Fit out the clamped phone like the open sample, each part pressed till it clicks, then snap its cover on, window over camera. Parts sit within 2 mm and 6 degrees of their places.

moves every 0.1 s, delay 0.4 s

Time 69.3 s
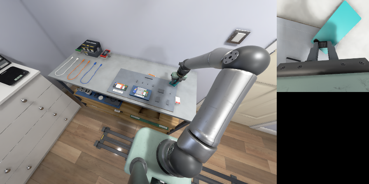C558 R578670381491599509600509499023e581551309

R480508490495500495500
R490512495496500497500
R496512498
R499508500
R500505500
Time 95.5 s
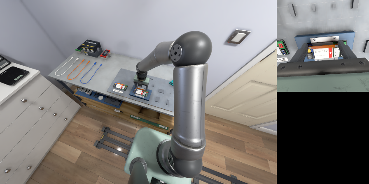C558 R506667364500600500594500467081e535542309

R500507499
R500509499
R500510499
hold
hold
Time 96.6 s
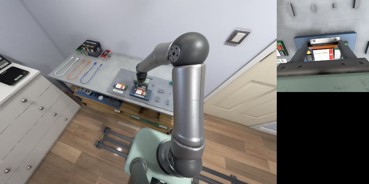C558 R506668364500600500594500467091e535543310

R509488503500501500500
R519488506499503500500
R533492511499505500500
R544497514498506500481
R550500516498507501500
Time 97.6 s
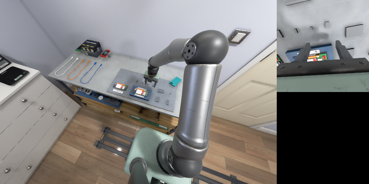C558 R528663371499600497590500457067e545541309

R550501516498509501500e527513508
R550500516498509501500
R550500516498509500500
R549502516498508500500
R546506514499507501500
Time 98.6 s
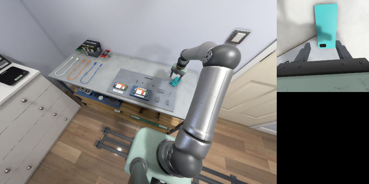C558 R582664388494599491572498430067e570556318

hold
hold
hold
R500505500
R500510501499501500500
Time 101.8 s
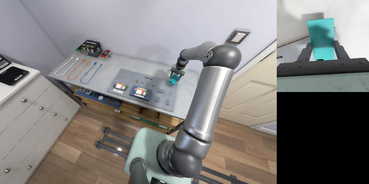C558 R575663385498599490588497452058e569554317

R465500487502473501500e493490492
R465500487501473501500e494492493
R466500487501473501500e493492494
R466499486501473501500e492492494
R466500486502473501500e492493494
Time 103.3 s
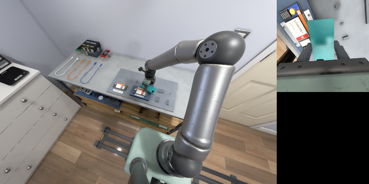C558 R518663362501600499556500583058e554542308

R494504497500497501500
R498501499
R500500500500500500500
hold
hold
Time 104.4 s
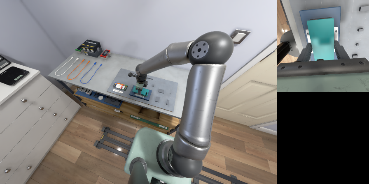C558 R505665357500600500533500594058e549543310

R500505500
R500504500
R500506500
R500507500
R500509500
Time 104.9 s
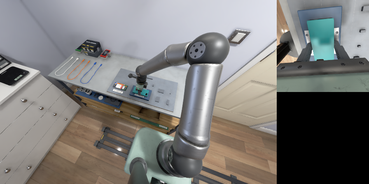C558 R505668357500600500533500594058e549544312

R501510499
R501512499
hold
hold
R500506500
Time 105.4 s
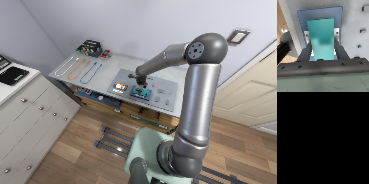C558 R505669357500600500533500594058e548545313

R500501500500500499510
R500500500500500500509
R500499500500500500500
hold
R500498500
R500494500
R500487500500500500533
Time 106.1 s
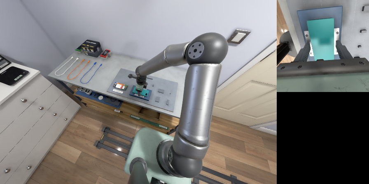C558 R505669357500600500533500594068e549544312

R500476500
R500468500
R500464500
R500465501
R500473500
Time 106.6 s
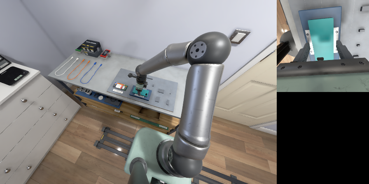C558 R505665357500600500533500594085e549543310

R500483500e504495492
R500492500e504498498
hold
hold
hold
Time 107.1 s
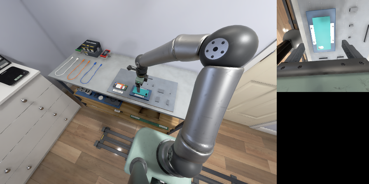C558 R505648357500600500533500594100e551535301

hold
hold
hold
hold
hold
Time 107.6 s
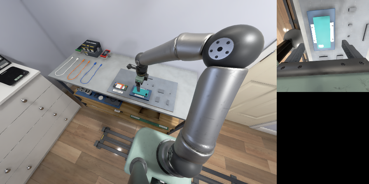C558 R505646357500600500533500594100e552535300

hold
hold
hold
hold
hold
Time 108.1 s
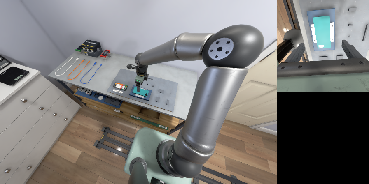C558 R505646357500600500533500594100e552535300

done
